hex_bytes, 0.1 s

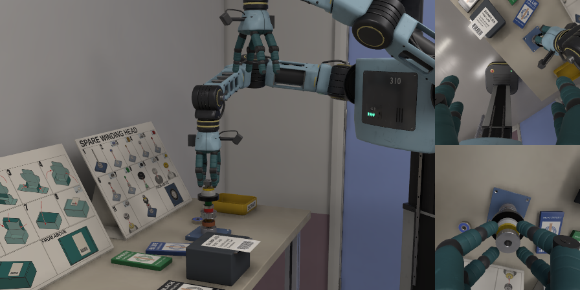R -26 340 1439, 0 100 0, -12 0 -99, 21, tips 19 -19 131, 19 18 131, -19 19 131, -19 -19 131. L 90 40 1333, 0 100 0, -43 0 90, 112, tips 19 66 131, 19 -66 131, -19 -66 131, -19 66 131. Base. Camera 498, 0 17 99, 100 1 0

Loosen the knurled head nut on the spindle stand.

8008008008008007A9E47800800800800800800800800800800800800800800800800800800000800800800800800800800800800800800800800800800
